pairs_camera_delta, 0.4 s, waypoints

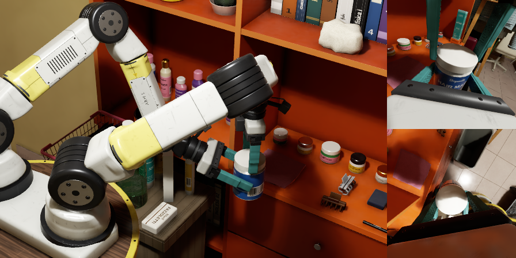R 153 79 1747, -1 83 56, 10 56 -82, 84. L 155 128 1780, 90 42 6, -20 55 -81, 85. Camera 1954, 1 -82 -57

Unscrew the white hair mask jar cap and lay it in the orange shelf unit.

R: position x=+0 y=-9 z=-7 rotation rx=+0.3 ry=-9.1 rz=-6.0 grip=-10 | L: position x=+0 y=+0 z=-1 rotation rx=+0.1 ry=-0.2 rz=-0.5 grip=-10
